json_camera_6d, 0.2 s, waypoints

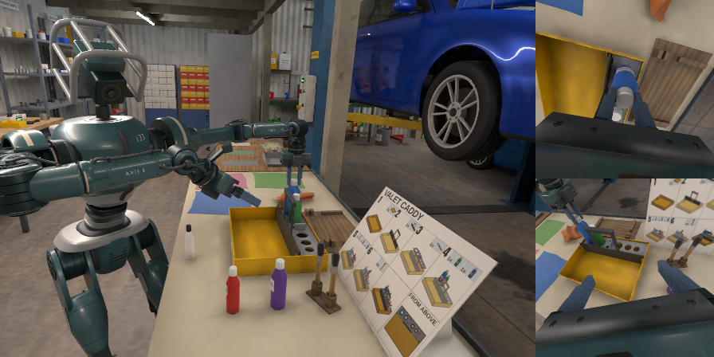R -67 44 873, 62 42 66, 61 27 -74, 110. L 101 13 1256, -5 95 31, 99 -1 17, 29. Base. Camera 588, 4 -95 -31
{"right": {"position": [-0.067, 0.044, 0.873], "rotation": [0.488, -0.868, 0.091, 0.614, 0.267, -0.743], "gripper": 0.110}, "left": {"position": [0.101, 0.013, 1.256], "rotation": [-0.163, -0.312, 0.936, 0.986, -0.008, 0.169], "gripper": 0.029}, "base": [0.000, 0.000, 0.000]}

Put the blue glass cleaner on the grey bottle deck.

{"right": {"position": [-0.067, 0.044, 0.873], "rotation": [0.487, -0.868, 0.091, 0.614, 0.267, -0.743], "gripper": 0.110}, "left": {"position": [0.101, 0.018, 1.257], "rotation": [-0.163, -0.313, 0.936, 0.986, -0.008, 0.169], "gripper": 0.021}, "base": [0.000, 0.000, 0.000]}
